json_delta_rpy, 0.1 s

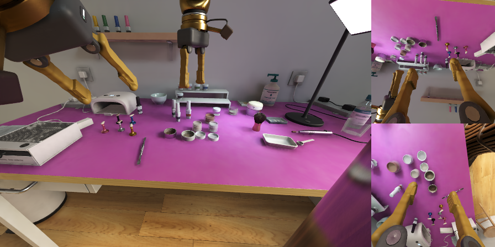R 432 -340 222, -2 0 -100, -17 99 0, 69. L 422 -109 234, 46 -50 -73, 50 83 -25, 73. Camera 157 -61 282, 65 -60 -47, -67 -74 1

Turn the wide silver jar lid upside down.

{"right": {"position": {"x": 15.4, "y": 8.2, "z": -15.5}, "rotation": {"roll": 0.0, "pitch": -0.1, "yaw": 1.4}}, "left": {"position": {"x": 6.2, "y": -7.2, "z": -5.0}, "rotation": {"roll": -3.2, "pitch": -4.7, "yaw": -3.0}}}
